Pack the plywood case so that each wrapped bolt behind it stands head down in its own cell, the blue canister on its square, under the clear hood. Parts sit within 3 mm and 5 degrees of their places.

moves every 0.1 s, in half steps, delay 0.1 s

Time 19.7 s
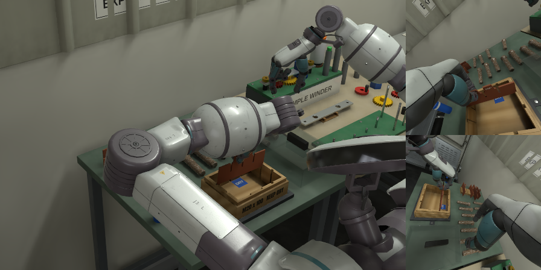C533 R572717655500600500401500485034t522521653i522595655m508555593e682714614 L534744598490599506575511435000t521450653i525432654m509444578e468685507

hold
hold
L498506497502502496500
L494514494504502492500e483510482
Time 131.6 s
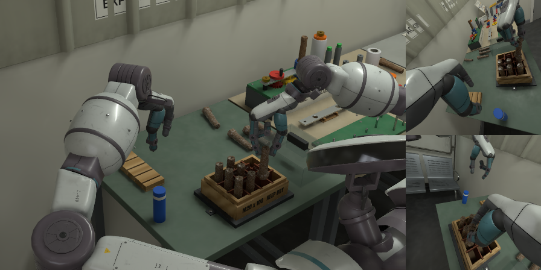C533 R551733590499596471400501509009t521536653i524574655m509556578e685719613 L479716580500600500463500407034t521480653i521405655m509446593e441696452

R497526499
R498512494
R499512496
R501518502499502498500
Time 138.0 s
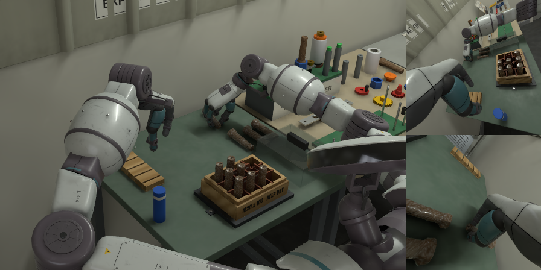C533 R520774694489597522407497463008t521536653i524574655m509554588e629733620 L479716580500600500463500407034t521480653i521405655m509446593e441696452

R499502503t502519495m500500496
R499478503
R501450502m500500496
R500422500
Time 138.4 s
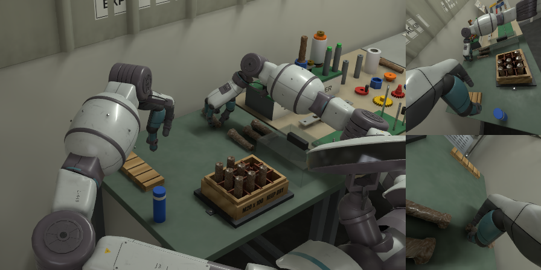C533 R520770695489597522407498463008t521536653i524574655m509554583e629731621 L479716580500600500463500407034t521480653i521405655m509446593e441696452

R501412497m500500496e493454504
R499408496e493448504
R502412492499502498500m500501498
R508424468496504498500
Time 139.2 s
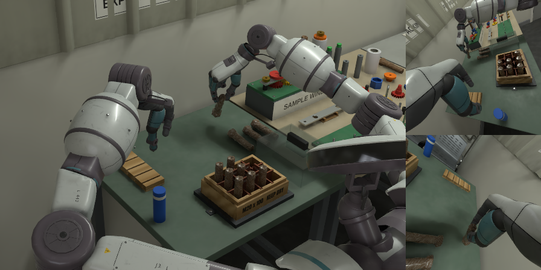C533 R524740679492598517404497471009t521536653i524573655m509555579e640720622 L479716580500600500463500407034t521480653i521405655m509446593e441696452

R522452406487514499500
R523452408487514499500
R524456405486512500500
R524460405486512500500e552486495
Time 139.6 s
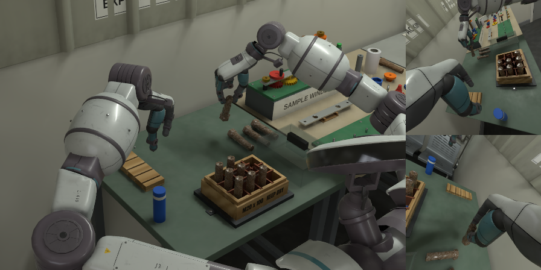C533 R529730659494599510402496480009t521536653i524573655m509555579e653718621 L479716580500600500463500407034t521480653i521405655m509446593e441696452

R524466402486514497500
R526476401486514497500
R526486399486512500500
R526494399486512500500
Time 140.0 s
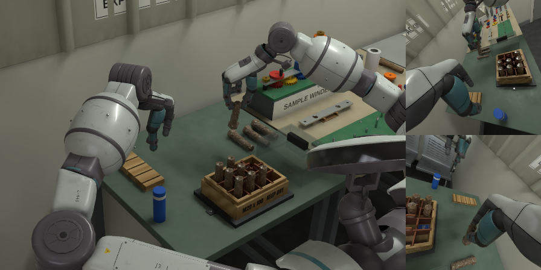C533 R534726638496600502401496491009t521536653i524573655m509555579e663716620 L479716580500600500463500407034t521480653i521405655m509446593e441696452

R526498399487514499500e548496490
R525502397486514497500e544494490
R525500397486512497500e539496491
R525500397487512499500e535500491
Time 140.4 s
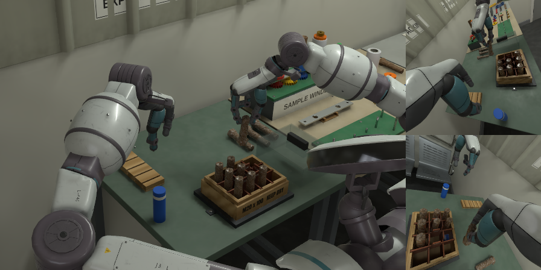C533 R540726617497600494400497501009t521536653i524573655m509555579e672715618 L479716580500600500463500407034t521480653i521405655m509446593e441696452

R524500402487512499500e532494491
R522502418489510498500
R515500440492508498500
R508500468
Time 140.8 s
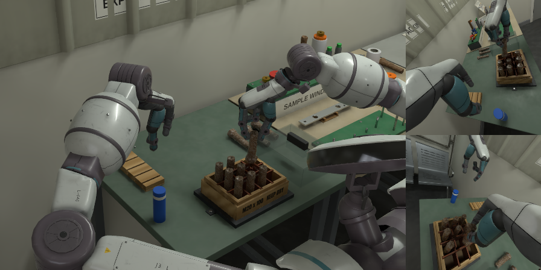C533 R544726599497599488400498509009t520536653i524573655m509555579e677715616 L479716580500600500463500407034t521480653i521405655m509446593e441696452

hold
R500498500
R500498500498500501500
hold
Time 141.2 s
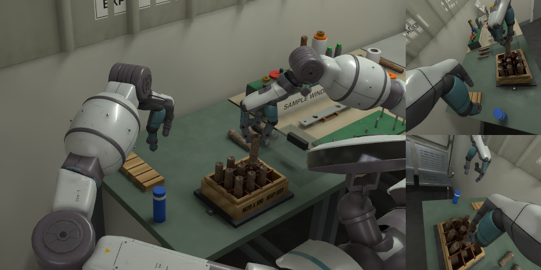C533 R544726598497599487400498509009t520536653i524573655m509555579e678715616 L479716580500600500463500407034t521480653i521405655m509446593e441696452

hold
R496502501499500498500
R494506502499500496500
R496516501t503520494m500501500
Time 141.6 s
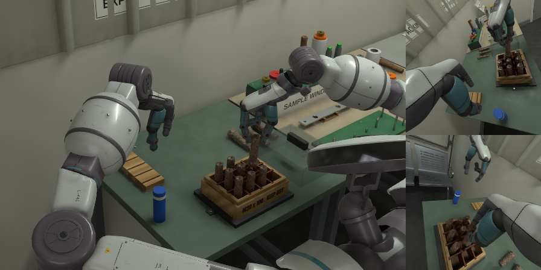C533 R544727598498599486400499510009t520536653i524573655m509555579e677715616 L479716580500600500463500407034t521480653i521405655m509446593e441696452

R499520498
R499516496
R500508493
R499512496
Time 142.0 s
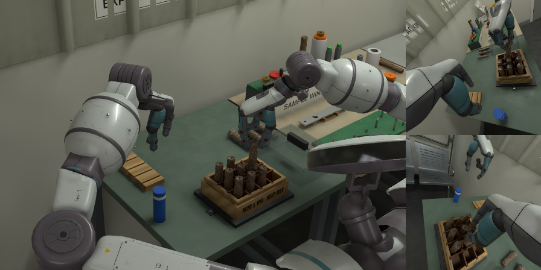C533 R543730597498599486400500510009t520536653i524574655m509556579e677716616 L479716580500600500463500407034t521480653i521405655m509446593e441696452

R499520503
R501534512491500501500
R502544518482500502500
R503550522478500503500
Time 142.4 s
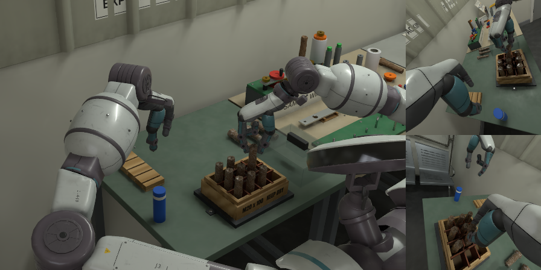C533 R543737599498598480400500510009t520536653i524574655m509556579e679720615 L479716580500600500463500407034t521480653i521405655m509446593e441696452

R502550521478500503500e519524492
R501550519478500503500e517522493
R501548516479500502500
R501534512
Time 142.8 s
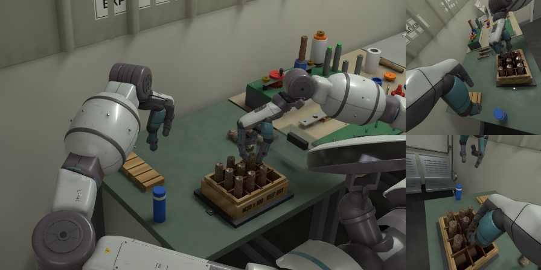C533 R544748602496593465400500509009t520536653i524574655m509556579e682726614 L479716580500600500463500407034t521480653i521405655m509446593e441696452

R501514504
hold
R501498497500500500500
hold
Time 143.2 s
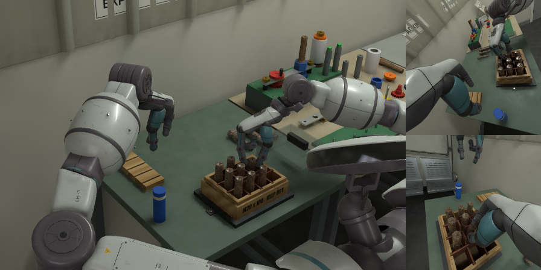C533 R544750602496593463400499509009t520536653i524574655m509556579e683727614 L479716580500600500463500407034t521480653i521405655m509446593e441696452

hold
R500502500t503515496i502486495
R500502500t501505499i501495499
Rt500499500i500501500
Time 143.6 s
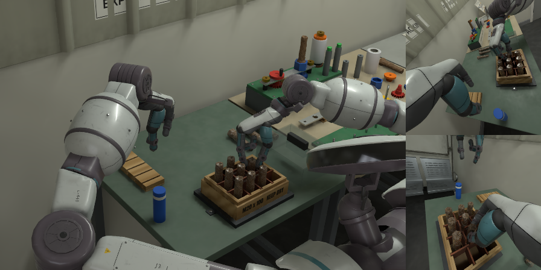C533 R544751602496593463400499509010t520535653i524574655m509556579e683727614 L479716580500600500463500407034t521480653i521405655m509446593e441696452

R500494500
R500468500
R501438504t500499500i500501500
R501432523507492503500t500497500i499503500
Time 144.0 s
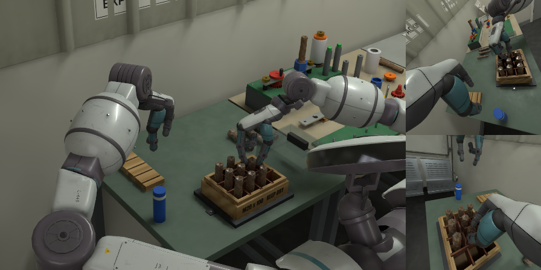C533 R544744603496593463400499510012t520534653i524576655m509556579e681725614 L479716580500600500463500407034t521480653i521405655m509446593e441696452

R504446545515482504500t501494500i499508500m500499503
R504472564521476506500t501492500i499511500m500498505e483488507
R504494574523472506500i499509500m500499509e484494506
R504506579524472508500t500498500
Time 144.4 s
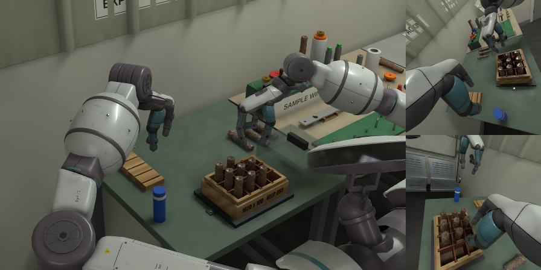C533 R545737615497597475400495493024t521526653i523586655m509554585e678723616 L479716580500600500463500407034t521480653i521405655m509446593e441696452

R506510578524472508500t500501500m500500507
R506508578526472507500m500500503
R505506576526470507500m499500503
R505506576526470507500m499500502
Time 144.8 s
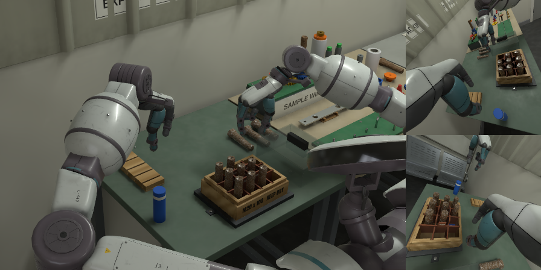C533 R546739632494599492405492471024t521527653i522588655m509554591e674725617 L479716580500600500463500407034t521480653i521405655m509446593e441696452

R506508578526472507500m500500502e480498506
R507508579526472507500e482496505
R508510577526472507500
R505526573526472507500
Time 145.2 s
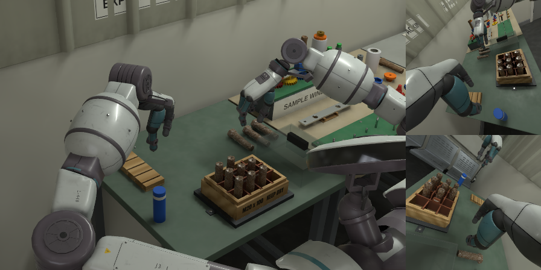C533 R547741649489599508413494451024t521527653i522588655m509554593e669725618 L479716580500600500463500407034t521480653i521405655m509446593e441696452

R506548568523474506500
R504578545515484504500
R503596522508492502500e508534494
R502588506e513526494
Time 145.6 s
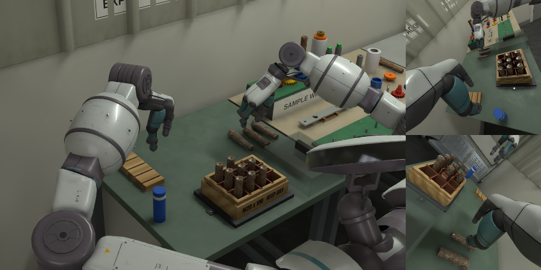C533 R548755660484597517421497439024t521527653i522588655m509554593e668731618 L479716580500600500463500407034t521480653i521405655m509446593e441696452

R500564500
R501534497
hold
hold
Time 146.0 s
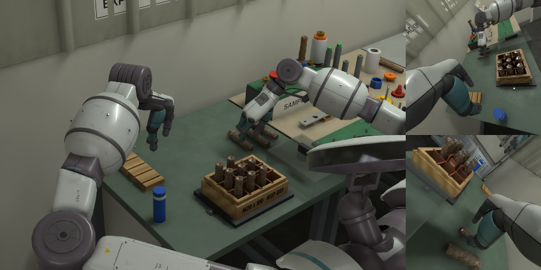C533 R548764660484597518421498439024t521527653i522588655m509554593e670734617 L479716580500600500463500407034t521480653i521405655m509446593e441696452

hold
R498524501t500502500i500496500
R499548503500502500500t500505500i500493500
R499558503t500505500i501493500
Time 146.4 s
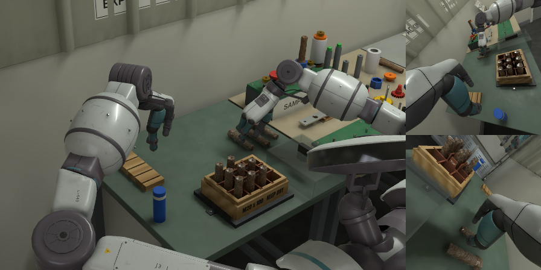C533 R548769660484597518421498439020t521529653i522585655m509554593e670736617 L479716580500600500463500407034t521480653i521405655m509446593e441696452

R499546503500502500500t500505500i501493500
R499528503t500504500i501493500
Rt500504500i501493500
Rt500504500i501492499
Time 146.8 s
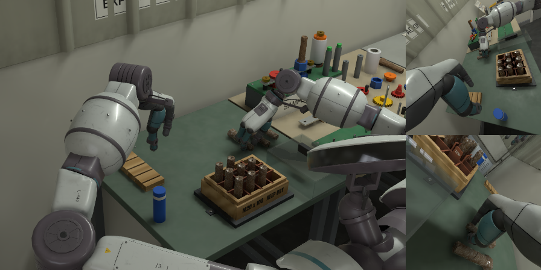C533 R547774660484597518420498440012t521535653i523578656m509554593e670738616 L479715580500600500463500407034t521480653i521405655m509446593e441696452

Rt500505500i501491499
Rt500501500i501495499
Rt501508498i502489497m500500499
Rt502514496i503483494m500499496
Rt502519494i504478492
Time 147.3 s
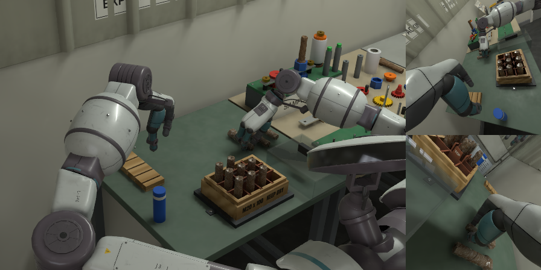C533 R547774660483597518420497440009t521536653i524576656m509554592e671738616 L479716580500600500463500407034t521480653i521405655m509446593e441696452

R501508502m500500496
Rt502520494m500500496
Rm500500496
Rt502519495m500500496
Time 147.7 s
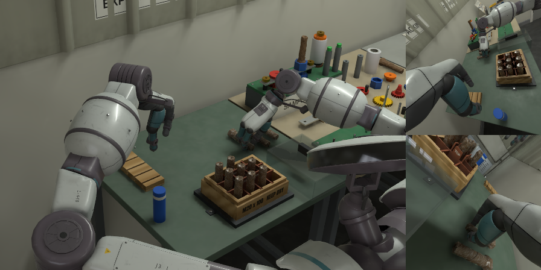C533 R547774660483597518420497440007t521537653i524575655m509554586e671738616 L479716580500600500463500407034t521480653i521405655m509446593e441696452

R501504502
R501478502m500500496e498484504
R501448502e493474507
R500418500e493466507
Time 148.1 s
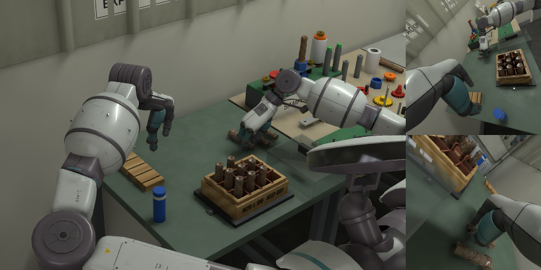C533 R547772661484597518420498440008t521537653i524574655m509554582e670736617 L479716580500600500463500407034t521480653i521405655m509446593e441696452

R501410497t502520494m500501498e488466508
R501406497e488464508
R500408500499502498500
R498402501494510499500m500501499
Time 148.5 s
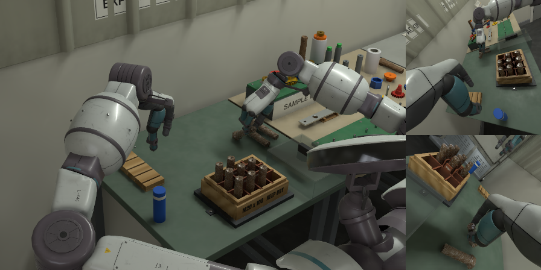C533 R548753660484597518420498440008t521536653i525574655m509555579e668729618 L479716580500600500463500407034t521480653i521405655m509446593e441696452

R498396501492518498500
R500392493488524496500e489452505
R503398479487526494500
R509428448485528496500
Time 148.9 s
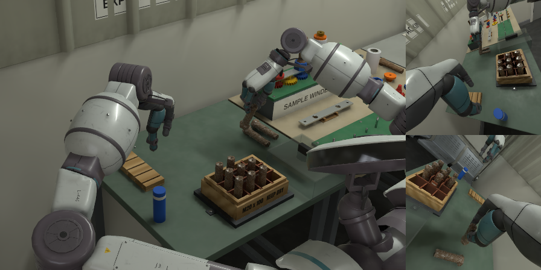C533 R548732660489599512413496452008t521536653i525574655m509556579e665720619 L479716580500600500463500407034t521480653i521405655m509446593e441696452

R517464417486530497500
R522488399486528497500e564494484
R522496392486526497500e563494482
R521500390486526497500e562494481
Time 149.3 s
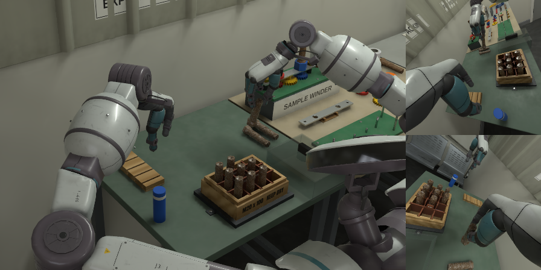C533 R551725642494600505404495471008t521536653i525574655m509556579e676718616 L479716580500600500463500407034t521480653i521405655m509446593e441696452

R520502393484526498500
R520500393484524498500t504520494
R522500392483524497500
R523500394485524496500
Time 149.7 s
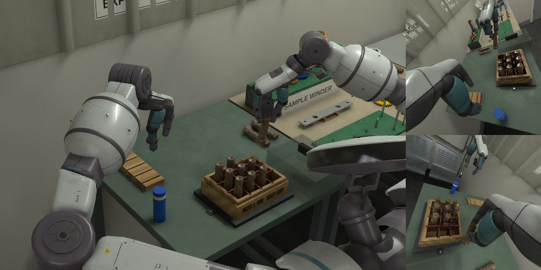C533 R555725619496600496401495490008t521536653i525574655m509556579e687717613 L479716580500600500463500407034t521480653i521405655m509446593e441696452

R521500397486524497500e535490484
R517500414487520499500e529488486
R513500436489516498500e522488490
R507500467e509496496
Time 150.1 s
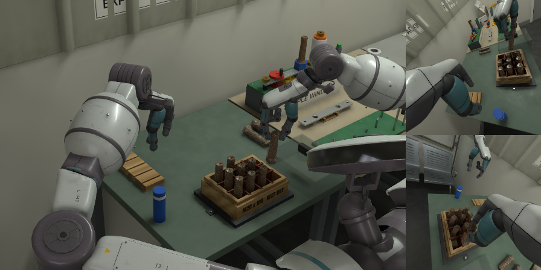C533 R559726599496599488400497507008t522536653i525574655m509556579e693715610 L479716580500600500463500407034t521480653i521405655m509446593e441696452

hold
hold
hold
R499500503
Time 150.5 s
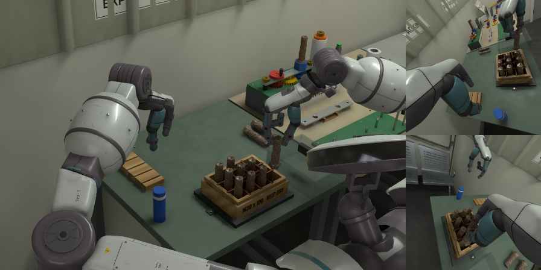C533 R560726596497599486400498509008t522536653i525574655m509556579e693715610 L479716580500600500463500407034t521480653i521405655m509446593e441696452

R498506504
R498520504
R499534503
R500540500
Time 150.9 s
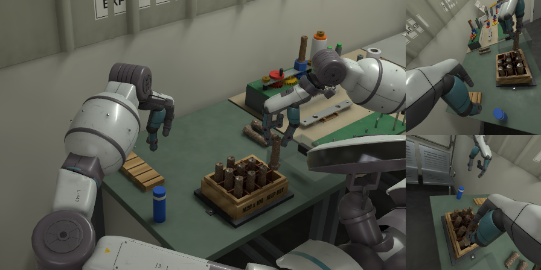C533 R560729597497599486400498509008t522536653i525574655m509556579e694717609 L479716580500600500463500407034t521480653i521405655m509446593e441696452

R502538499
R499526496
R498512494
R499512496
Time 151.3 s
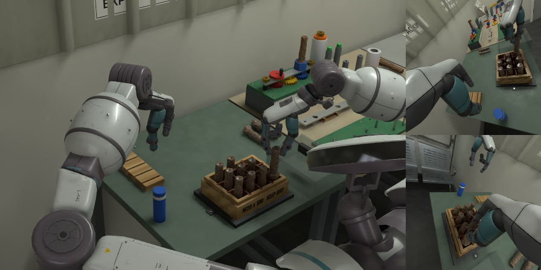C533 R560736596497599486400498509008t522536653i525574655m509556579e696719608 L479716580500600500463500407034t521480653i521405655m509446593e441696452

R501518502i503481493
R502526511491500501500
R501528516485500503500
R501532519482502502500
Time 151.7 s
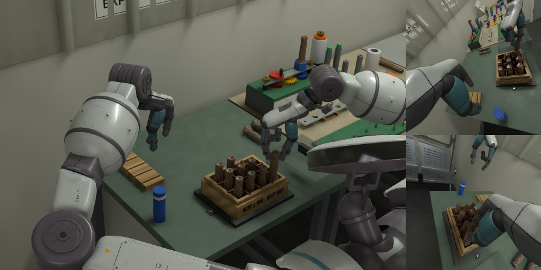C533 R560741597496598482400498509008t522536653i525574655m509556579e697721607 L479716580500600500463500407034t521480653i521405655m509446593e441696452

R501532519479502502500
R501532516479500502500e513508494
R500530514482500502500
R501520509489500502500
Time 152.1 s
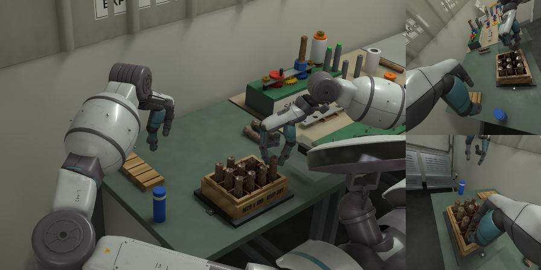C533 R560748600495595468401498510008t522536653i525574655m509556579e699723606 L479716580500600500463500407034t521480653i521405655m509446593e441696452

R501512502496500501500t505521494
hold
R500500500
hold
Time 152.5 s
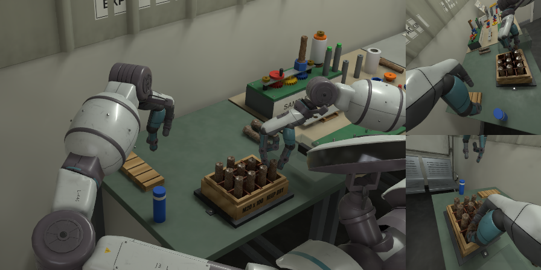C533 R560750601494594465401498510008t522536653i525574655m509556579e700724606 L479716580500600500463500407034t521480653i521405655m509446593e441696452

hold
R500502500t503516496i501485496
Rt501505499i500495499
Rt500499500i501500500
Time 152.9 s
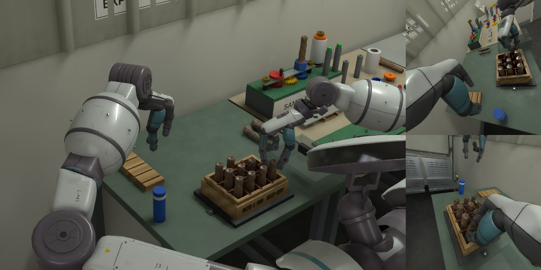C533 R560750601494594465401498510009t523537653i524575656m509556579e699724606 L479716580500600500463500407034t521480653i521405655m509446593e441696452

R500494500
R500466500t500499500i500500499
R501436504500498500500i499501500
R500430526507490503500t500498500i499503500
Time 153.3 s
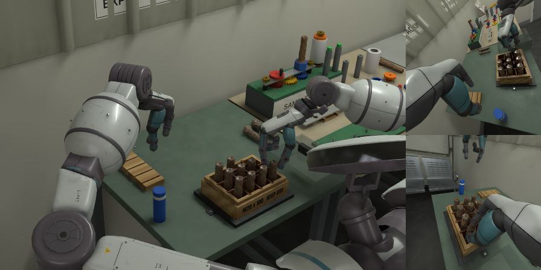C533 R560746601494594465401498510012t522534654i525576655m509556579e698723607 L479716580500600500463500407034t521480653i521405655m509446593e441696452

R501446552515482504500t500495500i499508500m500499504
R502474575521474506500t499492499i498511499m500500507
R501496585522470505500i498509499m500500507e469500515
R502508590523470506500t500497500m500500508e473502513
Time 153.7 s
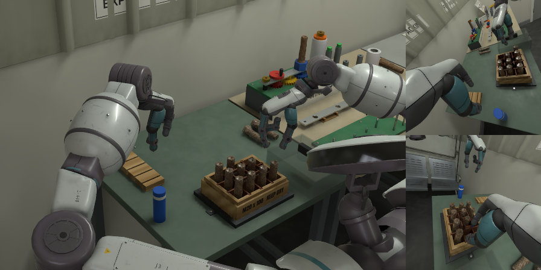C533 R560737613495597475400494495022t522528653i523585655m509555584e693722610 L479716580500600500463500407034t521480653i521405655m509446593e441696452

R504508589524470508500t500501500m500500506e470504513
R504508589524470508500m500500503e470506513
R504508589525470505500t500501500m500500502
R504508589525470505500m500500502
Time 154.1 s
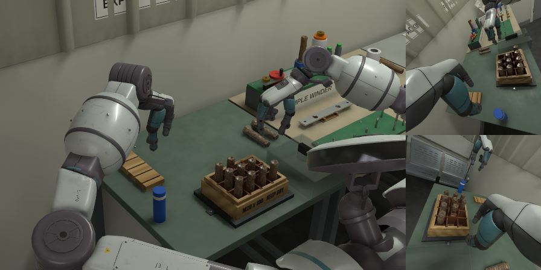C533 R561739633494599490404491472024t522528653i522588655m509555590e687723612 L479716580500600500463500407034t521480653i521405655m509446593e441696452

R504508589526470507500
R504508589526468507500
R504510589526470507500
R504524586523470506500e464504512
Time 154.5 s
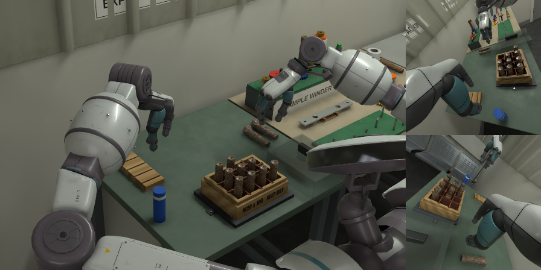C533 R562740652489599506414493449024t522527653i522588655m509555592e679725615 L479716580500600500463500407034t521480653i521405655m509446593e441696452

R504544579522474505500e474508508
R502574554517482503500e491518501
R502594525
R502590506503498501500
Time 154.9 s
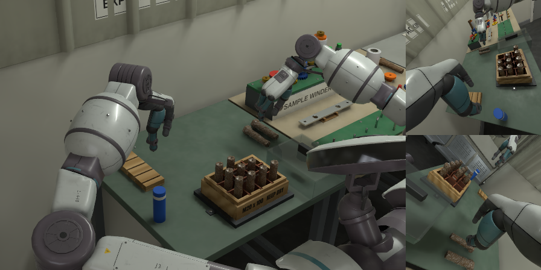C533 R562752666483597516423497436024t522527653i522588655m509555592e676729616 L479716580500600500463500407034t521480653i521405655m509446593e441696452

R500568500
R500536500
hold
hold
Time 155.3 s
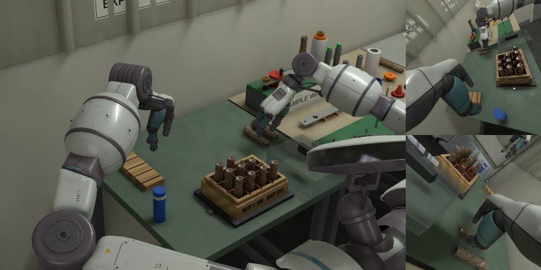C533 R562764667483597516424497435024t522527653i522588655m509555592e677733615 L479716580500600500463500407034t521480653i521405655m509446593e441696452

hold
R500524500t500501500i500499500
R498548501502502499500t500504500i500496500
R498558501t500504500e507514496
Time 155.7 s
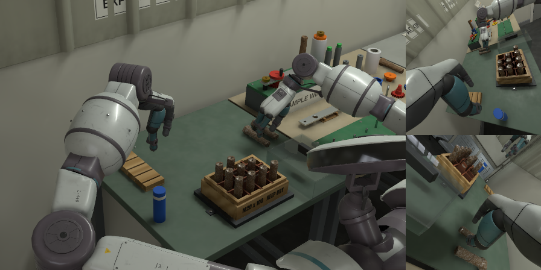C533 R562767667483597517424498436023t522528653i522588655m509555592e677734615 L479716580500600500463500407034t521480653i521405655m509446593e441696452

R498548501500502500500t500504500i501496500e507510496
R500528500t500503500i501496500
R500510500t499503500i500496500
Rt501503500i500496500
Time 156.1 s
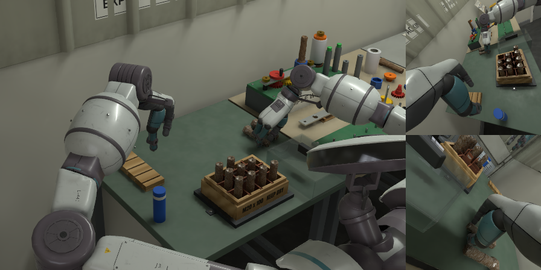C533 R562774667484597517423498437016t521532653i523583655m509555592e678736614 L479715580500600500463500407034t521480653i521405655m509446593e441696452

Rt501504500i500496500
Rt501505500i501496500
Ri501495500
Rt501505500i501495500
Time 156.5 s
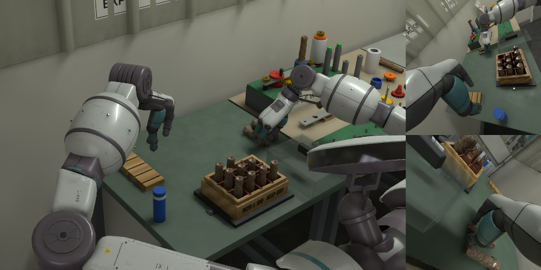C533 R562774667484597517423498437012t521535653i523580655m509555592e678736614 L479716580500600500463500407034t521480653i521405655m509446593e441696452

Rt501505500i501494500
Rt500501500i500498500
Rt501507498i501491497m500500499
Rt501514496i502485495m500499496
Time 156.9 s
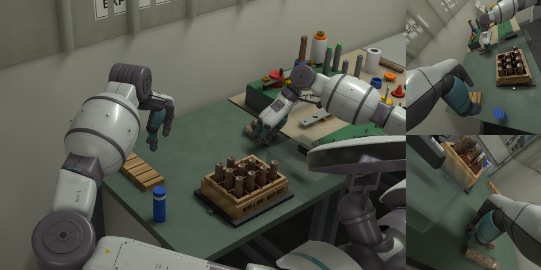C533 R562774667483597517423498436010t521537654i523578656m509555592e678736614 L479716580500600500463500407034t521480653i521405655m509446593e441696452

Rt502519494i503480493
R498502501m500500496
R499478503m500500496
R499448503t502518495m500500496
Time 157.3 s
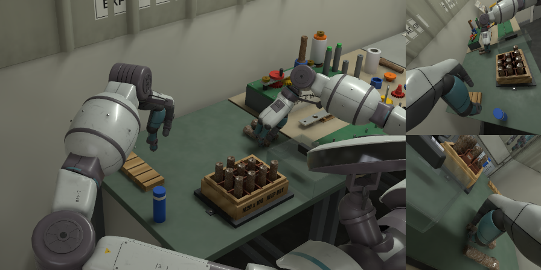C533 R562774667484597517423498437007t521538653i524576655m509554588e678735614 L479716580500600500463500407034t521480653i521405655m509446593e441696452

R500420500i503481494m500500496
R501410497e494466506
R499406498m500500496
R500408500500502500500
